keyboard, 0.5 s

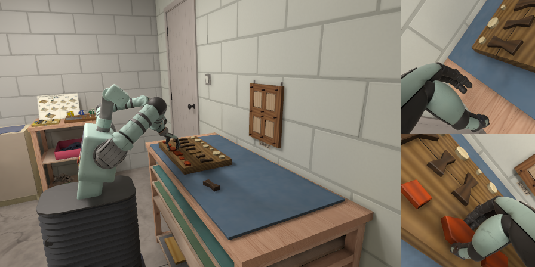R -189 508 1512, 0 100 -1, 95 0 32, 30, tips 13 17 104, 17 58 105, 3 59 105. L -312 424 1821, 0 100 0, -99 0 -15, 50, tips 13 -8 104, 17 -71 106, 3 -71 105. Base. Camera 568, -1 27 96, 100 3 0

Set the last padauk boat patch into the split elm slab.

R> a1 r10 z5 thumb -2 -24 5 index 0 16 4 middle 0 9 2
